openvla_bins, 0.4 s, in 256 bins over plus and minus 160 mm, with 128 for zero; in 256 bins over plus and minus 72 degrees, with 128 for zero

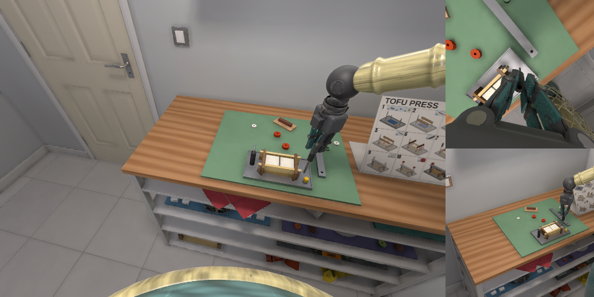R 320 -8 689, 0 71 70, 29 67 -68, 15. Base. Camera 640, 0 -72 -70

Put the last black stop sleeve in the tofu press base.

128 139 139 128 128 128 1 128 128 128
